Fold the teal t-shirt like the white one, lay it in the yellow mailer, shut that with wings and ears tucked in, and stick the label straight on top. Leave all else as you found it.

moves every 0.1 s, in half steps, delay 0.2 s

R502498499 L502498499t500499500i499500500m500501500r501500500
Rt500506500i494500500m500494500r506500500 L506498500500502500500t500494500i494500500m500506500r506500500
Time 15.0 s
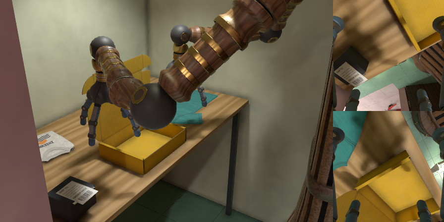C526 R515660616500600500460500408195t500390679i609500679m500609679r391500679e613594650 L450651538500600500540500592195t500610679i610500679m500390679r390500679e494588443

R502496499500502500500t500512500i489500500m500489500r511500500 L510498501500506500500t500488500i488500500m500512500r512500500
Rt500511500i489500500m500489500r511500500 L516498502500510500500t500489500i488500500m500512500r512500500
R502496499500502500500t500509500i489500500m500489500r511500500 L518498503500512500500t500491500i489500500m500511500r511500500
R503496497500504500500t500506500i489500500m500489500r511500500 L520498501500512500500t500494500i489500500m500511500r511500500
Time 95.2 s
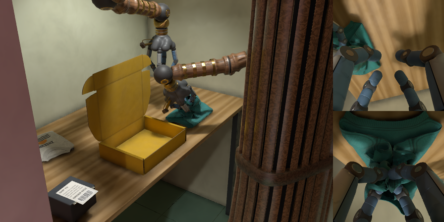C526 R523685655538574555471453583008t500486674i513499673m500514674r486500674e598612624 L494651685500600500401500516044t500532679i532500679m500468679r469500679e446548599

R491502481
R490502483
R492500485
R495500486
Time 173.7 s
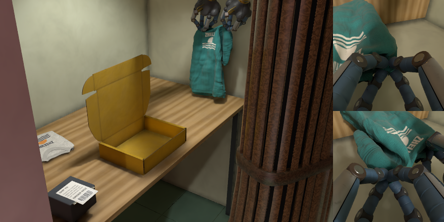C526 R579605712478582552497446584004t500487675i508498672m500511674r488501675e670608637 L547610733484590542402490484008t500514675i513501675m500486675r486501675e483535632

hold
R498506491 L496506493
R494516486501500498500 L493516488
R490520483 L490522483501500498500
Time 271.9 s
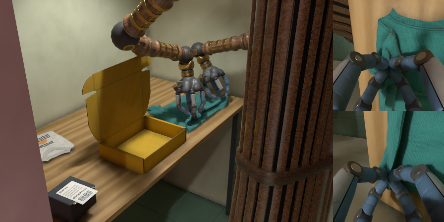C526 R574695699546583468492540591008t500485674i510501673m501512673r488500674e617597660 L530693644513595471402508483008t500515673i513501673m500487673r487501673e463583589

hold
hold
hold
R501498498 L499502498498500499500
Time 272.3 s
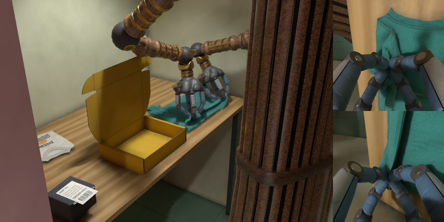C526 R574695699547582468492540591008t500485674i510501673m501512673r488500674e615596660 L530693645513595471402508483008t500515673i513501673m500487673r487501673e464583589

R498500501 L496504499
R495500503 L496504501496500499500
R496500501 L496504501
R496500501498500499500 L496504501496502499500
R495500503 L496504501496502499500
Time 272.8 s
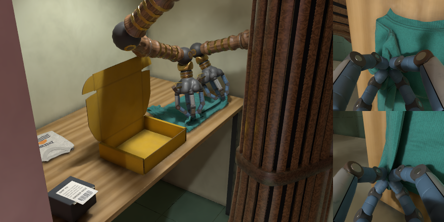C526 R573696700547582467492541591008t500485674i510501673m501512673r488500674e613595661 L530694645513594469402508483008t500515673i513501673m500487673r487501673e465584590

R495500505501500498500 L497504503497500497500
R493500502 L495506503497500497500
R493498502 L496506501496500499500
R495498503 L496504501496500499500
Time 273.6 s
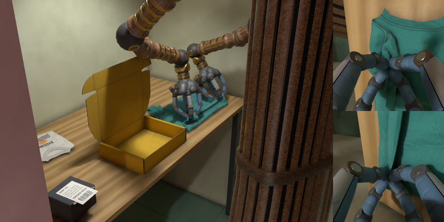C526 R570697702548581467493541591008t500485674i510501673m501512673r488500674e604590662 L528696646516592464402510483008t500515673i513501673m500487673r487501673e468585592

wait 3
R503496497 L501500498
hold
R505496497498500499500
hold
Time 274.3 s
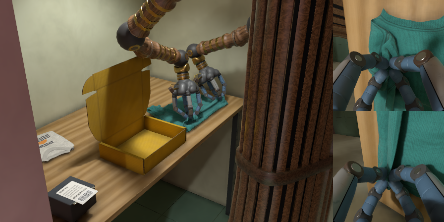C526 R570697702548581467493541591008t500485674i510501673m501512673r488500674e605590662 L527697646516592464402510483008t500515673i513501673m500487673r487501673e468585592

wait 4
Rt500515491i480499486m499478485r522500485 Lt500490495i483499490m500517490r517499490
R503496497t500506497i492499495m499491494r510500494 L501496498t500494497i488499493m500511493r512499493
R503494497t500492503i511499504m499510503r491500503 Lt500496498i491499495m500509495r509499495
Rt500486504i519499506m498517505r483500505 L501496498t500503501i501499500m500499500r499499500
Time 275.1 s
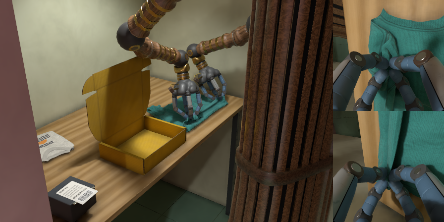C526 R570697702548581466493542590008t500485675i510501673m502512674r488500674e604590663 L527697646516592464402510483008t500515674i513501673m500487673r487501673e468585592

Rt500487504i519499506m498517505r483500505 Lt500511504i512499504m500488504r488499504
R501494496t500489502i515499503m499514503r485500503 L502496499t500516504i518499505m500482505r482499505
Ri507499501m500507501r493500501 Lt500514504i518499505m500482505r482500505
Rt500498500i503500500 Li511500502m500490502r490500502
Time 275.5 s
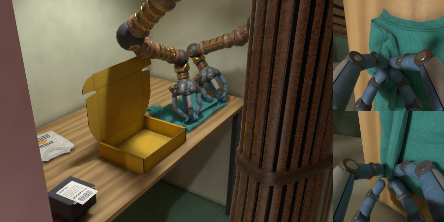C526 R570696702548581466493542590033t500473678i525500678m500525678r475500678e605590663 L527696646516592464402510483015t500518675i516500674m500484674r484500674e468584592

Li504500501
hold
hold
R501490496501500502500t500499500i501500500m500501500 L501488498502500501500t500501499i502500500m500498500r498500500
R501482498503500503500 L502478501504500501500e490488506
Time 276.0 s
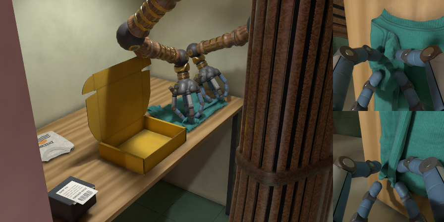C526 R570696702548581466493542590044t500468679i532500679m500532679r468500679e605590663 L528696646516592464402510483045t500532679i532500679m500468678r468500679e468584592

R501478498505500505500 L501472504503500503500
R501476498504500507500 L503472505503500503500t500501500
R500476500504500507500 L500470506506500502500
R498476501505500505500 L500468508506500502500
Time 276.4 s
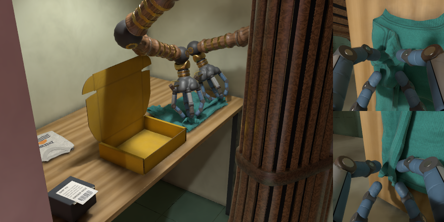C526 R570693702545583469492539592046t500468679i533500679m500533679r468500679e613594662 L528692647514593466402509483047t500533678i534500679m500466678r467500679e465582592

R493476502506500508500 L497468510506500502500
R493476502506500508500 L499470510505498504500
R493476504506500508500e519500505 L496468513505498504500
R490478506506500510500 L495468517507500504500
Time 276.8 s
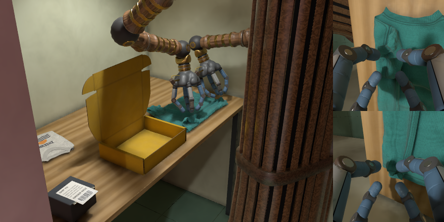C526 R568688703540587472489535593046t500468679i533500679m500533679r468500679e620597661 L527685650513594470402508483048t500534679i534500679m500466679r467500679e462579592

R488478507506500510500 L492468523508500502500
R485476510506500510500 L489466526506500502500e492478514
R482476512508500510500 L484466529507500504500e493474519
R479478515508500510500 L483468533507498504500e494476515
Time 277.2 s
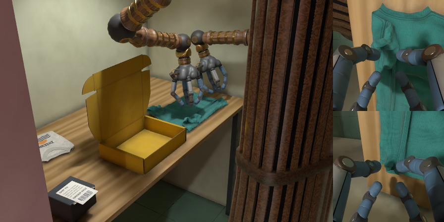C526 R565683705534591476487530595046t500468679i533500679m500533679r468500679e624597661 L526678654511596475402507483048t500534679i534500679m500466679r467500679e459575593

R477480515508500510500 L481470532508498502500
R477482516508500510500 L478472533508500502500
R477484516508500510500 L474476532507500504500
R477486516508500510500 L473480530507500504500
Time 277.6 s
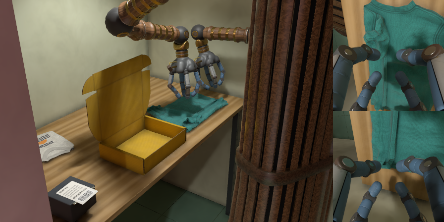C526 R561679709528594481485524596046t500468679i533500679m500533679r468500679e625597661 L522672661509597480402506483048t500534679i534500679m500466679r467500679e458571595

R477490516508500510500 L472486527509500505500
R477494516508500510500 L471492523509498505500
R477496516508500510500 L469496521507498504500
R479496515508500510500 L468498518507500504500
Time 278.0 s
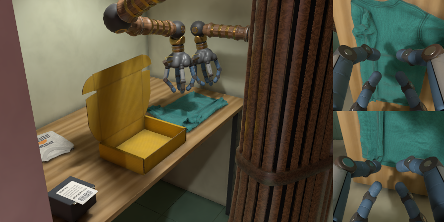C526 R556677713521597486484518597046t500468679i533500679m500533679r468500679e625597662 L516668669506599485402504483048t500534679i534500679m500466679r467500679e456568596

R482498514508500510500 L468498518507500504500e493490502
R482500514508500510500 L470498517508500502500e493490502
R482500514508500510500 L470498517508500502500
R482500514508500510500 L470498517507498504500
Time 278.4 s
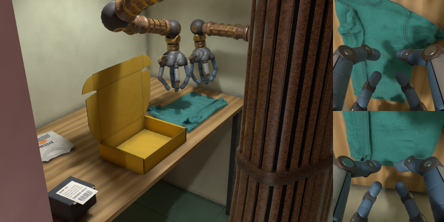C526 R550677718513599492483510598046t500468679i533500679m500533679r468500679e625597662 L508668674504600491402502483048t500534679i534500679m500466679r466500679e454566595

R482502512506500508500 L471498515507498504500
R482504512506500508500 L471498515505500504500
R484504512506500508500 L472498513506500502500
R487504511504500507500 L474498512506500502500
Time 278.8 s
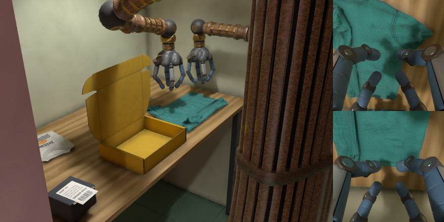C526 R545678721506600496482505598046t500468679i533500679m500533679r468500679e625597661 L502668678502600496402501482048t500534679i534500679m500466679r467500679e452565594

R487504509504500507500 L477498508506500502500
R490504506505500505500e496492507 L481498507503500503500
L491498504
R502498501
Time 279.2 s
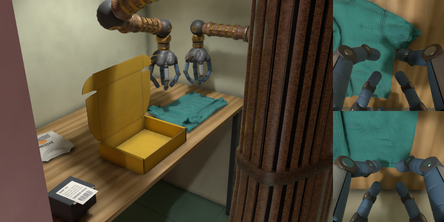C526 R542679724501600500482501598046t500468679i533500679m500533679r468500679e624597661 L496668681501600499402500482048t500534679i534500679m500466679r466500679e451565593

hold
hold
hold
hold
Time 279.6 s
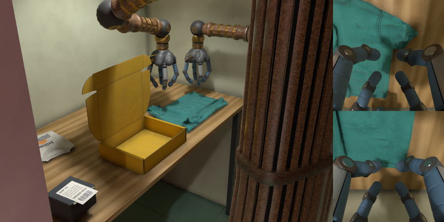C526 R541679725501600501482500598046t500468679i533500679m500533679r468500679e625597662 L495668682500600500402500482048t500534679i534500679m500466679r466500679e451564593

R501500498
R499500498
hold
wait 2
R502498499 Le499486510
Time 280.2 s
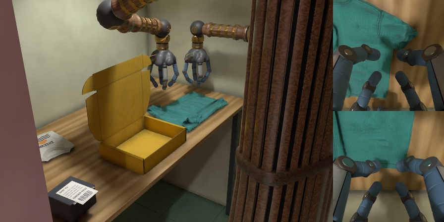C526 R541679725501600501482500598046t500468679i533500679m500533679r468500679e624597662 L495668682500600500402500482048t500534679i534500679m500466679r466500679e451564593

Le497468520
Le496458528
Le496454528
Le498454529
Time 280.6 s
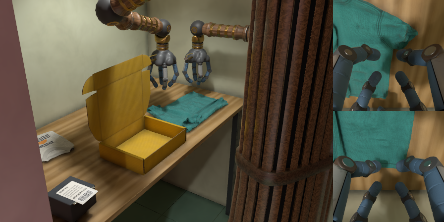C526 R541679725501600501482500598046t500468679i533500679m500533679r468500679e624597662 L495668682500600500402500482048t500534679i534500679m500466679r466500679e450559596

Le502454530
L501498498e504468522
Le505490512
hold
